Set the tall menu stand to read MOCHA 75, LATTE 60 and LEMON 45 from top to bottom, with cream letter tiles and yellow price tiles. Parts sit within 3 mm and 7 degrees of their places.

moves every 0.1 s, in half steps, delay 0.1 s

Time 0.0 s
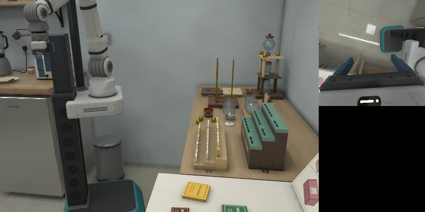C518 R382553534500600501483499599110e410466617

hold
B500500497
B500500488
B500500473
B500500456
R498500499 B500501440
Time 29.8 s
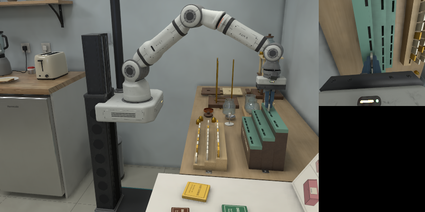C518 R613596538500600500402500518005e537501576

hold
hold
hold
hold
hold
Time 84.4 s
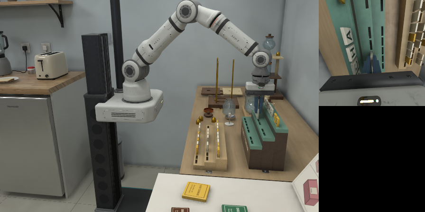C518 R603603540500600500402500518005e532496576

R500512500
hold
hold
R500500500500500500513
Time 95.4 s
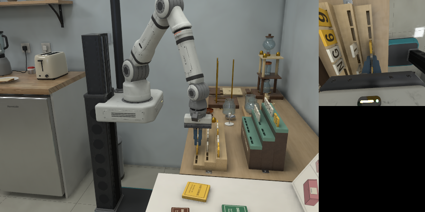C518 R536630524500600500402500517005e509490557

R517420499
R536420498
R561430498
R584440498
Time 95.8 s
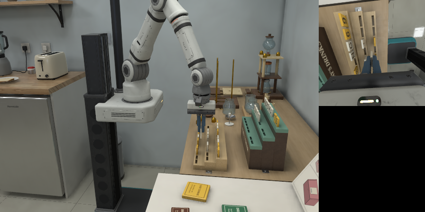C518 R541615524500600500402500517005e504483566

R597450498
R603456498
R606464496
R607468497
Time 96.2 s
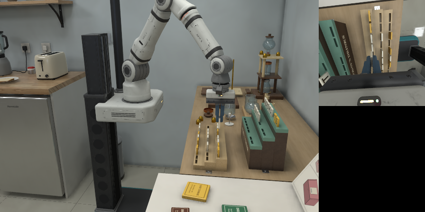C518 R560604524500600500402500517005e509483570

R607472497
R607476497
R604482496
R599488497
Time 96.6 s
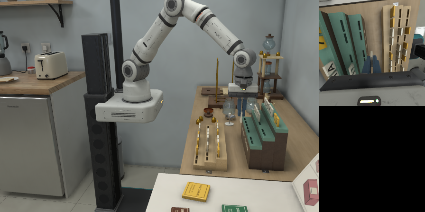C518 R582599523499600500402499517005e519489570

R582494498
R563500500
R538506499
R519510499
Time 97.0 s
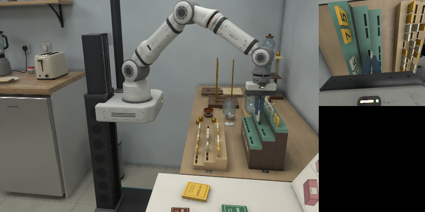C518 R598598522500600500402500517005e529497568

R504508499
hold
hold
hold
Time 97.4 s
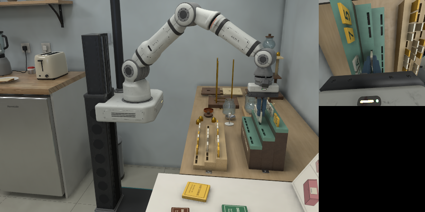C518 R599599522500600500402500517005e530499568

R500506500
R500512500
R500518500
R500520500
R500520500
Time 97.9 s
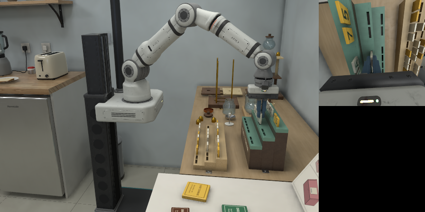C518 R600602522500600500402500517005e531500567

R500518500
R500512500
hold
hold
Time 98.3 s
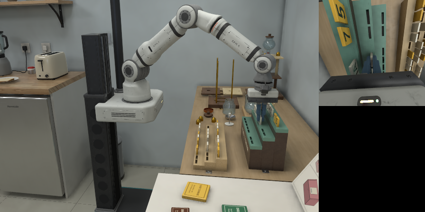C518 R600605522500600500402500517005e532501567

R500500500500500500513
hold
hold
hold
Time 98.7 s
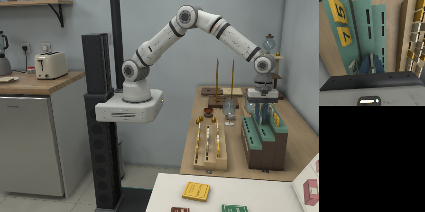C518 R600605522500600500402500517018e532502567

hold
hold
R500488500
R498474499
R496456499
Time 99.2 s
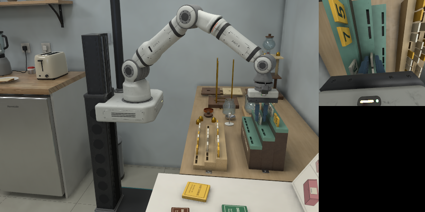C518 R600605522500600500402500517018e532501567

R487450496
R463458485
R435474472
R411494463
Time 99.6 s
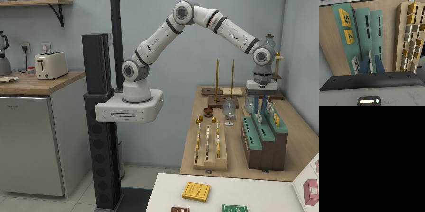C518 R596596521500600500402500517018e528497568

R400510457
R396526456
R400538457
R405550461
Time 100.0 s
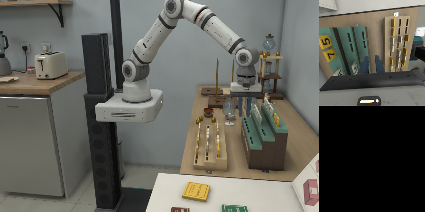C518 R577597513500600500402500517018e518491565

R411560463
R422572468
R437582475
R461582484
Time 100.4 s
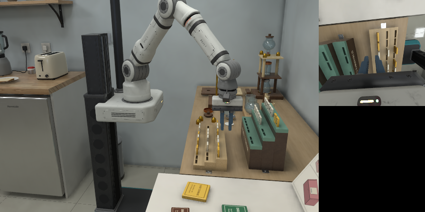C518 R559609505500600500402500517018e512491558

R481572492
R495550496
R498530499
R498514499
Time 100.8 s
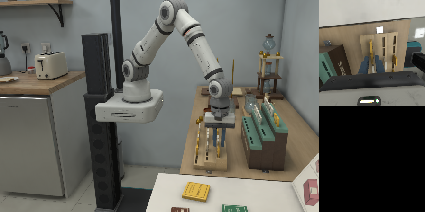C518 R554624503500600500402500517018e514497552

hold
hold
hold
R500498500500500500482
hold
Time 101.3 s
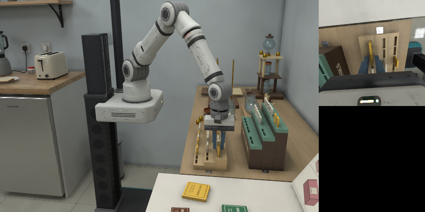C518 R553626503500600500402500517018e514498551

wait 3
R500500500
hold
hold
R500490500
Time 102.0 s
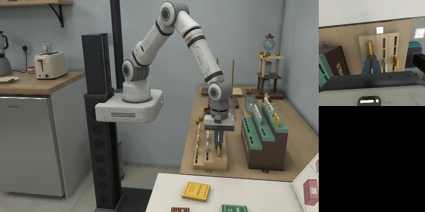C518 R554626503500600500402500517005e514498551

R502476501
R502452501
R506432500
R527422500
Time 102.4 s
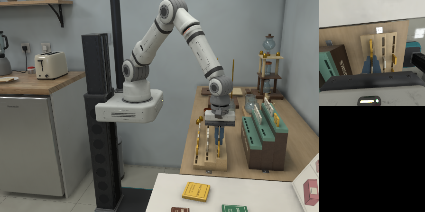C518 R554619503500600500402500517005e513496553

R551422503
R576434504
R589446504
R597458504
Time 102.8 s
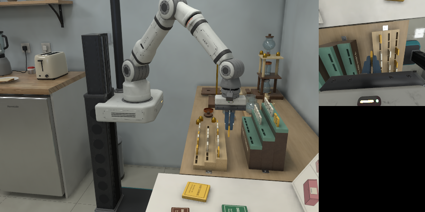C518 R565604503500600500402500517005e513492559

R599466505
R597476504
R593484503
R579494503
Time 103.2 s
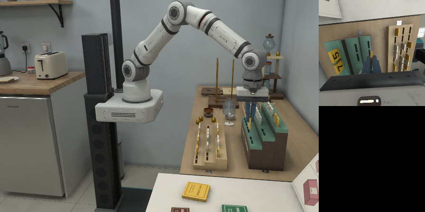C518 R585598504499600500402499517005e522497560

R561502504
R535508502
R517512499
hold
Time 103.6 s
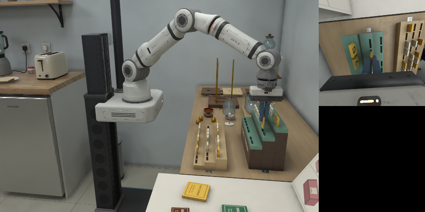C518 R596599504500600500402500517005e529505559

hold
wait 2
R500500500
R500504500
R499508502
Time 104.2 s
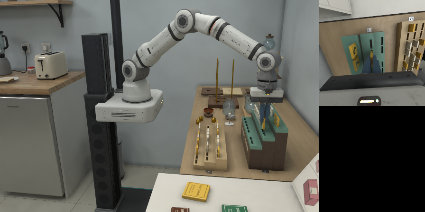C518 R596599504500600500402500517005e530506559

R499514502
R500518500
R500522500
R500522500
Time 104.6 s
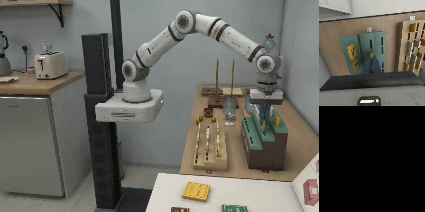C518 R596602504500600500402500517005e531507558

R500516500
hold
R500502500
hold
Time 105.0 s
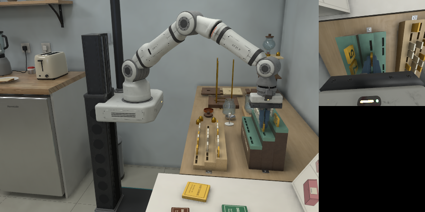C518 R597605504500600500402500517005e531508558

hold
R500502500500500500513
hold
hold
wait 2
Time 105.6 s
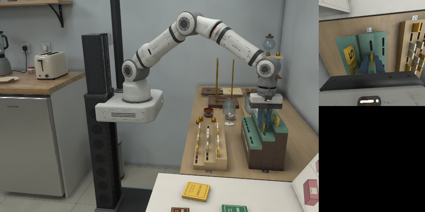C518 R597605504500600500402500517018e531508558

hold
R498486499
R498470501
R493450502
R484442504
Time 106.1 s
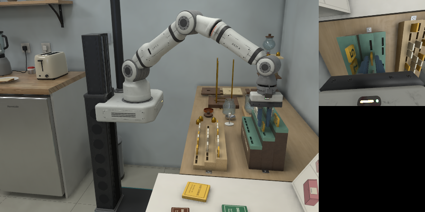C518 R596603504500600500402500517018e531507558

R454452507
R421474514
R397498517
R388516518
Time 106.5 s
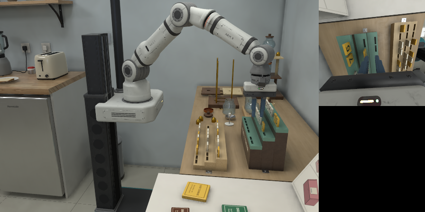C518 R588594506500600500402500517018e524497561

R388532518
R390542519
R394550518
R398556519
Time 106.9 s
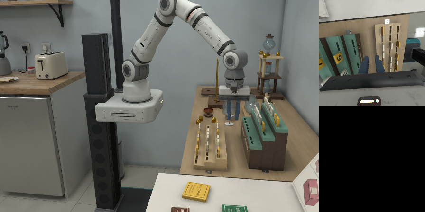C518 R565599510500600500402500517018e512487564

R402564519
R407572516
R417580513
R432588511
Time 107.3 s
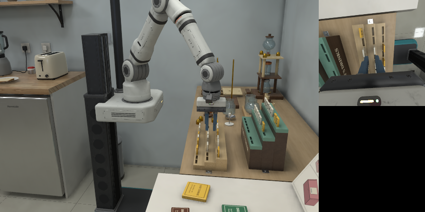C518 R545612514500600500402500517018e506485562

R453586509
R475576505
R491554502
R498534501
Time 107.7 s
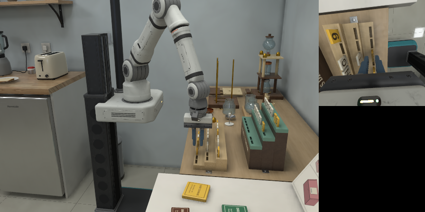C518 R535629516500600500402500517018e507491554

R500514500
hold
hold
hold
R500500500500500500482
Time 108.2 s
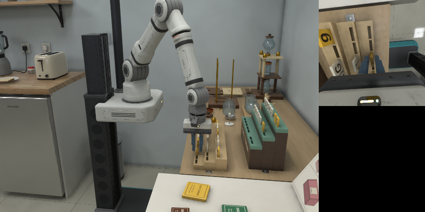C518 R535634516500600500402500517018e508494552

hold
hold
hold
hold
hold
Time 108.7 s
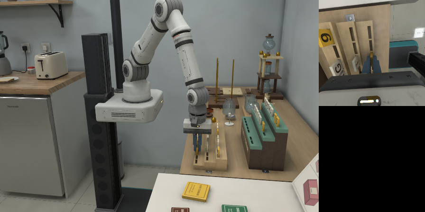C518 R535634516500600500402500517006e509494552

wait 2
R500486500
R500468500
R500440500
R502418499
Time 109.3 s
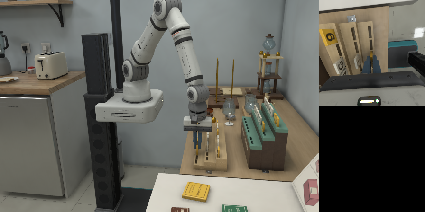C518 R535628516500600500402500517005e506490555

R519400493
R539398487
R565408480
R581420474
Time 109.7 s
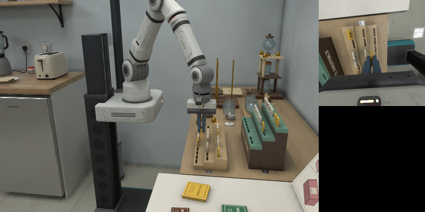C518 R540610514500600500402500517005e502483563

R590432471
R595440470
R602450468
R604456467
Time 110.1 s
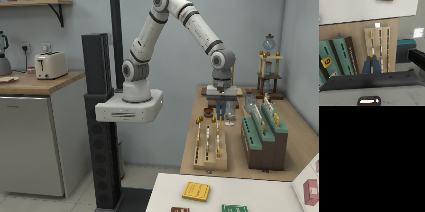C518 R558596508500600500402500517005e507484565

R607464465
R607468465
R604478467
R597488469
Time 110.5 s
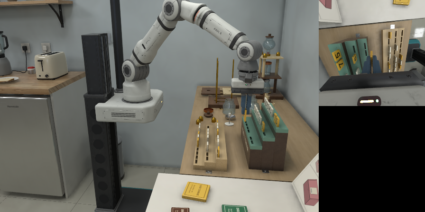C518 R580589501499600500402499517005e517493561

R577506473
R556522481
R528540490
R509550497
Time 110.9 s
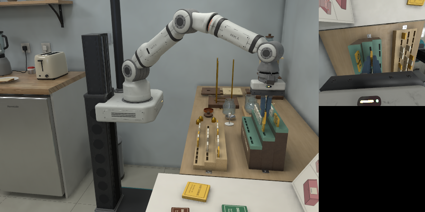C518 R595591496500600500402499517005e528506556

R500546500
R498530499
R498514501
hold
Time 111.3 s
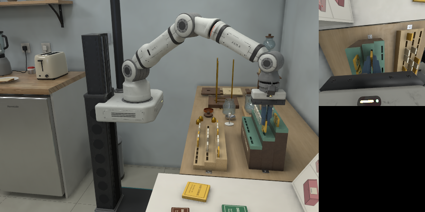C518 R595599496500600500402500517005e530510554

R500500500
hold
hold
R500504500
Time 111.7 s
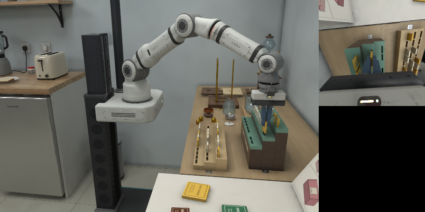C518 R595600496500600500402500517005e530510554

R500512500
R500518500
R500520500
R500518500
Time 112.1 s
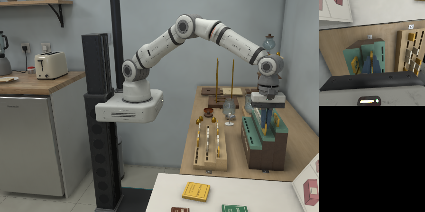C518 R595602496500600500402500517005e530511554

R498518499
R498512499
hold
hold
